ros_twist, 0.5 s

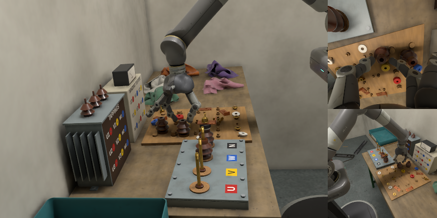R 659 75 89, 0 0 -100, 94 -34 0, 38, tips 0 -32 176, 30 125 157, 0 29 178, -30 124 157. Camera 546 1253 573, 14 -93 -35, -99 -11 -10

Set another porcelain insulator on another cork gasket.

twist: {linear: {x: 0.001, y: -0.001, z: -0.012}, angular: {x: 0.00, y: 0.00, z: 0.00}}
gripper: {position: 0.024}
thumb: {thumb_x: 0.000, thumb_y: 0.014, thumb_z: 0.000}
index: {index_x: 0.000, index_y: 0.000, index_z: 0.000}
middle: {middle_x: 0.000, middle_y: -0.019, middle_z: 0.000}
ring: {ring_x: 0.000, ring_y: 0.000, ring_z: 0.000}
